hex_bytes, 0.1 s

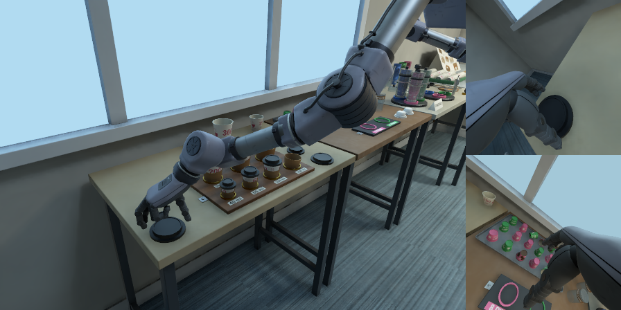R 614 235 1346, 0 100 0, -64 0 77, 96, tips 15 -12 123, 26 105 124, 5 106 125, -16 106 122, -40 102 103. L -172 477 611, 1 100 0, 98 -1 18, 94, tips 15 7 124, 26 -101 125, 5 -101 125, -11 -40 66, -27 -38 59. Base. Camera 514, 0 44 90, 100 0 0

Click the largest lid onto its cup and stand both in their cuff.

8008008008008008000008008008008008008008008008008008008008008008008008008348008008000618008008007FF80C800800813800800800800800800800800800800
